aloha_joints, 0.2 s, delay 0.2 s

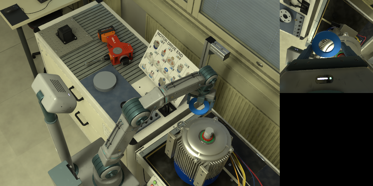R joints 12 19 1 72 0 89 -42, 559 -92 427, 0 0 -100, 53 -85 0, 99. Torso joints 597. Base. Camera -273 -620 1798, 38 45 -81, 78 -63 2
[0.201, 0.324, 0.026, 1.256, -0.008, 1.561, -0.733, 0.90, 0.597, 0.000, 0.000, 0.000]

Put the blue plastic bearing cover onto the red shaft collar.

[0.365, 0.298, -0.032, 1.243, 0.006, 1.600, -0.951, 0.81, 0.597, 0.000, 0.000, 0.000]
